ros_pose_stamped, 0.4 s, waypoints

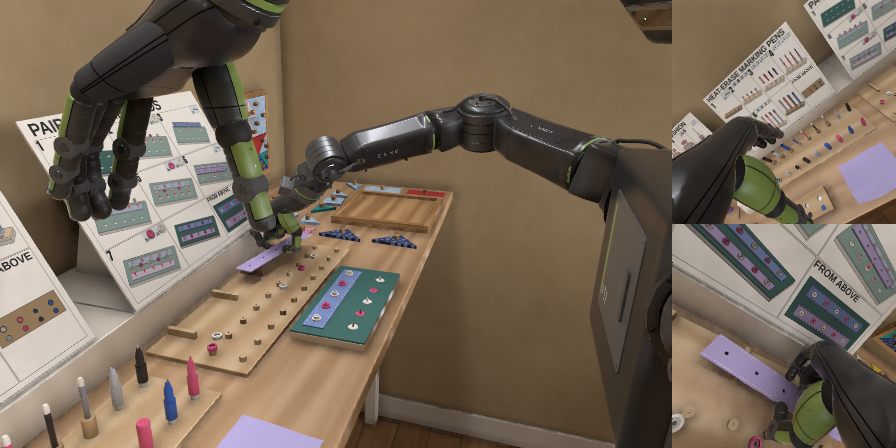R 637 -286 30, 0 0 -100, 99 -16 0, 16, tips 17 25 106, 17 69 108, 6 44 66, -10 41 59, -21 40 54. L 423 285 327, 0 0 -100, -100 0 0, 96, tips 15 12 123, 21 -106 124, 4 -106 125, -13 -107 122, -28 -104 102. Base. Camera 214 566 435, 31 -89 -34, -94 -33 0
right_pose: {position: {x: 0.6372, y: -0.2861, z: 0.0300}, orientation: {x: -0.762, y: -0.648, z: 0.001, w: 0.001}}
right_gripper: {position: 0.0163}
right_thumb: {thumb_x: 0.0166, thumb_y: 0.0250, thumb_z: 0.1060}
right_index: {index_x: 0.0170, index_y: 0.0689, index_z: 0.1078}
right_middle: {middle_x: 0.0061, middle_y: 0.0438, middle_z: 0.0663}
right_ring: {ring_x: -0.0097, ring_y: 0.0410, ring_z: 0.0594}
right_little: {little_x: -0.0211, little_y: 0.0405, little_z: 0.0541}
left_pose: {position: {x: 0.4234, y: 0.2846, z: 0.3270}, orientation: {x: 0.707, y: -0.707, z: 0.000, w: 0.001}}
left_gripper: {position: 0.0960}
left_thumb: {thumb_x: 0.0150, thumb_y: 0.0120, thumb_z: 0.1231}
left_index: {index_x: 0.0211, index_y: -0.1057, index_z: 0.1242}
left_middle: {middle_x: 0.0040, middle_y: -0.1062, middle_z: 0.1253}
left_ring: {ring_x: -0.0125, ring_y: -0.1069, ring_z: 0.1215}
left_little: {little_x: -0.0281, little_y: -0.1044, little_z: 0.1022}
base: {forward: 0.0000, left: 0.0000, turn_left: 0.000}

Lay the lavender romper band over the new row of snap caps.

right_pose: {position: {x: 0.6261, y: -0.2809, z: 0.0356}, orientation: {x: -0.759, y: -0.651, z: 0.002, w: 0.002}}
right_gripper: {position: 0.0013}
right_thumb: {thumb_x: 0.0167, thumb_y: 0.0271, thumb_z: 0.1053}
right_index: {index_x: 0.0180, index_y: 0.0649, index_z: 0.1068}
right_middle: {middle_x: 0.0061, middle_y: 0.0438, middle_z: 0.0662}
right_ring: {ring_x: -0.0097, ring_y: 0.0420, ring_z: 0.0584}
right_little: {little_x: -0.0211, little_y: 0.0404, little_z: 0.0531}
left_pose: {position: {x: 0.4237, y: 0.2842, z: 0.3269}, orientation: {x: 0.707, y: -0.707, z: 0.000, w: 0.001}}
base: {forward: -0.0002, left: -0.0002, turn_left: 0.000}
